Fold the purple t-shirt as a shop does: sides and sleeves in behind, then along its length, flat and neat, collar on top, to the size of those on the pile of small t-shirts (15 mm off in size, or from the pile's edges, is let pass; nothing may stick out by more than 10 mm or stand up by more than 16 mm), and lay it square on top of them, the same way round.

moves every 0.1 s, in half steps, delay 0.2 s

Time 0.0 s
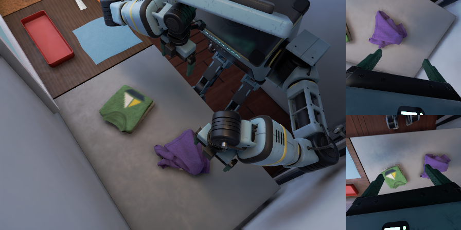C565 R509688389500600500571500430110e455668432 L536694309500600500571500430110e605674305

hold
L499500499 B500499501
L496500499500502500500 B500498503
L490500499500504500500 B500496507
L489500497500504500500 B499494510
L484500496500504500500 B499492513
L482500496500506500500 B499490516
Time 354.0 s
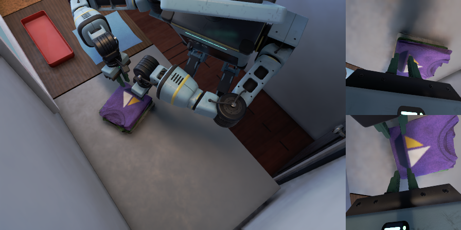C565 R456736398520597487445500416020e409694473 L476735384486599509446500416024e552690345

R487484482 L488486480
R496496493 L496494493
hold
hold
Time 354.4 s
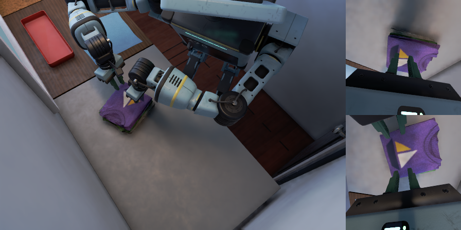C565 R452731392521597487446500416024e409693468 L472730378485598509446500416024e551687346

hold
hold
R507512504500500500506 L507512504500500500506
R513524507 L511524508
R513528507 L511530508
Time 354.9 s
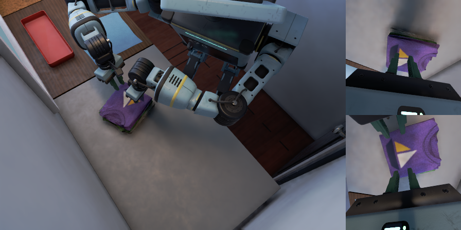C565 R452731392520597487445500416024e409693468 L472730378485598509446499416025e551687346

R511528505 L510530507e507510496
R507530504 L506532506
R504530504 L504528504
R501520504 L503518503
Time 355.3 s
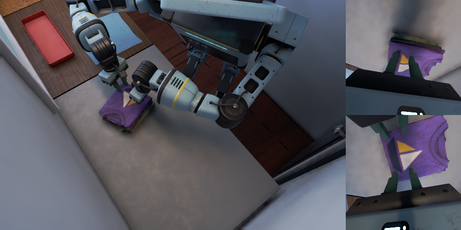C565 R454738393520597487446500416030e409695469 L474737380485598509446499416030e553690344

L500506500
hold
L500500500
hold
R499502499 L500502500
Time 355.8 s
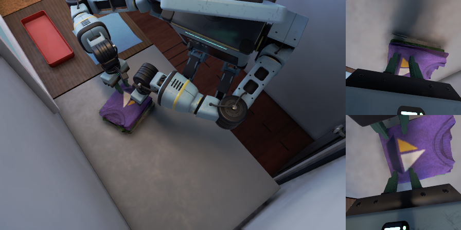C565 R455741394520597487446500416030e409696470 L475740380485598509446500416030e553692344

R499506499 L500506500
R500510500 L500510500
R500512500 L500512500
R500512500 L500512500
R500512500 L500512500
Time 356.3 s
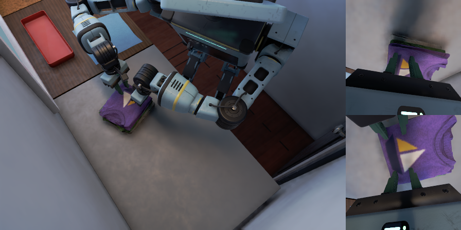C565 R455742393520597487446500416030e409697470 L475741381485598509446500416030e553693344

R501510499 L500512500
R500510500 L500512500
R500512500 L500512500
R500512500 L500512500
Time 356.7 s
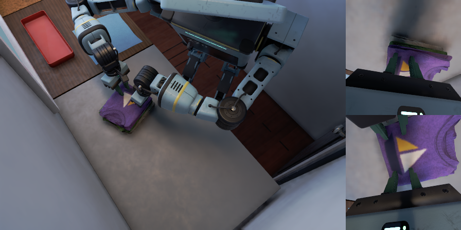C565 R455745393520597487446500416030e410698470 L475744381485598509446500416030e553694345

R500510500 L500510500
R500510500 L500510500
R500508500
R500500500 L500500500
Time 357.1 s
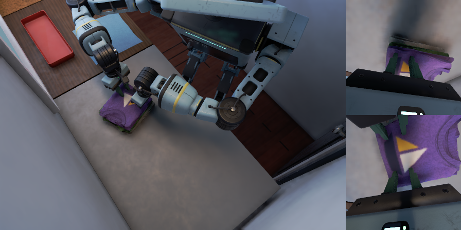C565 R455747393520597487446500416030e410698470 L475746381485598509446499416030e553695345

hold
hold
L500502500
hold
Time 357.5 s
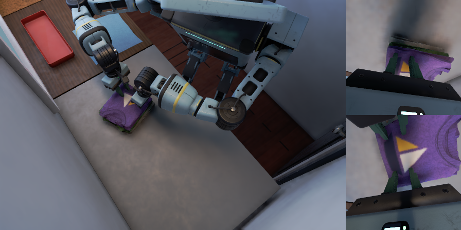C565 R455747393520597487446500416030e410699470 L475746381485598509446499416030e553695345

hold
R499490501 L500492500
R499478501 L500478500
R500464500 L500466500501500499500
R500456500 L500456497
R496454493 L496454490
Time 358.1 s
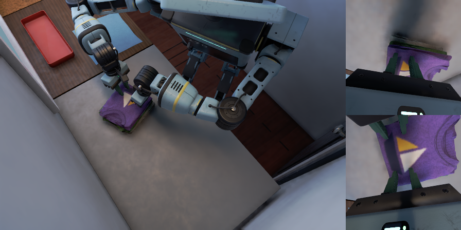C565 R454744394520597487445500416030e410698470 L475743381485598509446500416030e553694345

R490456485 L490456485
R483460475 L483460475
R480464469 L480464469
R478468465 L477470466
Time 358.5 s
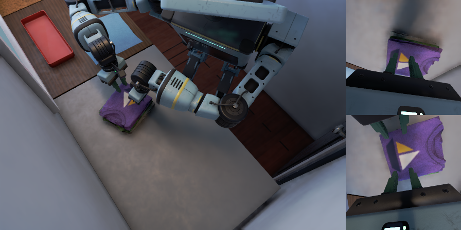C565 R453734391520597487446500416030e409695468 L473733378485598510446500416030e553690345

R478472465 L478474465
R481482471 L481480471
R486488478 L486488478
R491494489 L491494489
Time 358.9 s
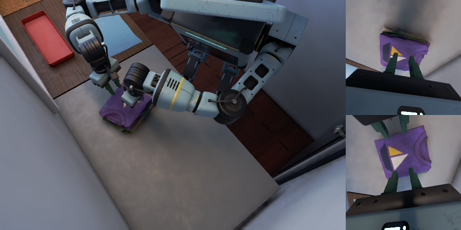C565 R448727384521597487446500416030e409694461 L469726371486598510446501416030e550686346

hold
L500500500
hold
R501498501500500500540 L503500497500500500540
R503490506501500501540 L513492496499500499540
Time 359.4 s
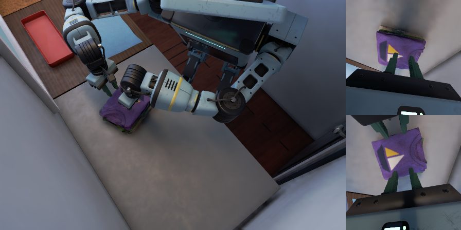C565 R447726382520597487446500416030e410694459 L467725369486598510446500416030e549685347

R503480511500500503540 L527480493499500499540e518482484
R507468518497500506540 L542470488499500496540
R509460525499500507540 L555464484497500494540
R510460530499500507534 L562464482497500494537
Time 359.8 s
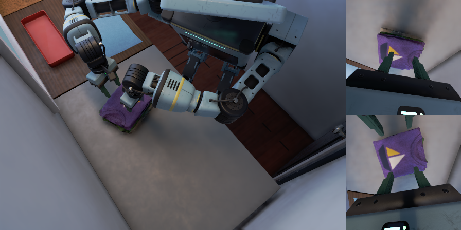C565 R447725383520597487446500416054e410693459 L469724368486599509446500416051e551683345

R510464530499500507500e497476514 L563468481499500496500
R510468530499500507500 L563470481497500494500
R510472530499500507500 L565472479497500494500
R512474531496500507500 L568476479497500494500
